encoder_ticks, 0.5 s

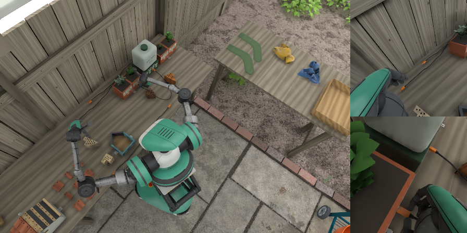R joints 110 33 -92 67 -103 84 -67, 707 -196 32, 10 46 -88, 28 -86 -42, 6, tips 17 31 106, 18 61 109, 7 45 63, -10 43 56, -22 42 51. L joints 112 75 -47 102 95 -98 33, 490 337 306, -1 -23 -97, -100 1 1, 96, tips 15 12 123, 21 -106 124, 4 -106 125, -13 -107 122, -28 -104 102. Torso joints 124. Base. Camera -208 286 1678, 29 -31 -91, -59 -80 8
3298,2425,1007,2808,872,3000,1291,6,17,31,106,18,61,109,7,45,63,-10,43,56,-22,42,51,3321,2902,1513,3213,3125,928,2427,96,15,12,123,21,-106,124,4,-106,125,-13,-107,122,-28,-104,102,124,0,0,2048

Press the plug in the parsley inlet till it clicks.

3297,2453,1006,2855,870,3004,1309,8,18,31,107,18,63,108,6,44,73,-10,41,65,-21,39,59,3321,2902,1513,3213,3125,927,2427,96,15,12,123,21,-106,124,4,-106,125,-13,-107,122,-28,-104,102,124,0,0,2048
